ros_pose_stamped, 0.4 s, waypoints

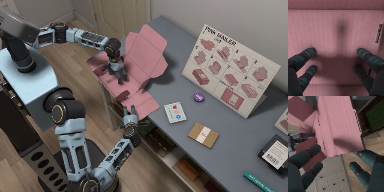R 355 -190 812, 49 75 -45, -24 -38 -89, 50, tips 18 -33 131, 19 33 131, -19 33 131, -19 -33 131. L 457 48 817, 0 0 -100, 6 100 0, 72, tips 19 44 131, 19 -44 131, -19 -44 131, -19 44 131. Base. Camera -57 -857 1981, 36 48 -80, 76 -65 -4
right_pose: {position: {x: 0.3549, y: -0.1896, z: 0.8121}, orientation: {x: -0.817, y: 0.242, z: -0.150, w: 0.502}}
right_gripper: {position: 0.0498}
right_thumb: {thumb_x: 0.0184, thumb_y: -0.0332, thumb_z: 0.1311}
right_index: {index_x: 0.0186, index_y: 0.0327, index_z: 0.1309}
right_middle: {middle_x: -0.0186, middle_y: 0.0330, middle_z: 0.1314}
right_ring: {ring_x: -0.0186, ring_y: -0.0330, ring_z: 0.1314}
left_pose: {position: {x: 0.4571, y: 0.0477, z: 0.8166}, orientation: {x: -0.030, y: -1.000, z: 0.000, w: 0.000}}
left_gripper: {position: 0.0716}
left_thumb: {thumb_x: 0.0187, thumb_y: 0.0441, thumb_z: 0.1311}
left_index: {index_x: 0.0186, index_y: -0.0437, index_z: 0.1310}
left_middle: {middle_x: -0.0186, middle_y: -0.0441, middle_z: 0.1309}
left_ring: {ring_x: -0.0186, ring_y: 0.0440, ring_z: 0.1305}
base: {forward: 0.0000, left: 0.0000, turn_left: 0.000}

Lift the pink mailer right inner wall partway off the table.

right_pose: {position: {x: 0.3767, y: -0.1949, z: 0.8271}, orientation: {x: -0.822, y: 0.234, z: -0.142, w: 0.499}}
right_gripper: {position: 0.0497}
right_thumb: {thumb_x: 0.0184, thumb_y: -0.0333, thumb_z: 0.1311}
right_index: {index_x: 0.0186, index_y: 0.0328, index_z: 0.1309}
right_middle: {middle_x: -0.0186, middle_y: 0.0331, middle_z: 0.1313}
right_ring: {ring_x: -0.0186, ring_y: -0.0331, ring_z: 0.1313}
left_pose: {position: {x: 0.4556, y: 0.0491, z: 0.8068}, orientation: {x: -0.030, y: -1.000, z: 0.002, w: 0.000}}
left_gripper: {position: 0.0773}
left_thumb: {thumb_x: 0.0193, thumb_y: 0.0441, thumb_z: 0.1315}
left_index: {index_x: 0.0186, index_y: -0.0497, index_z: 0.1310}
left_middle: {middle_x: -0.0186, middle_y: -0.0436, middle_z: 0.1311}
left_ring: {ring_x: -0.0186, ring_y: 0.0436, ring_z: 0.1313}
base: {forward: -0.0001, left: 0.0004, turn_left: 0.000}
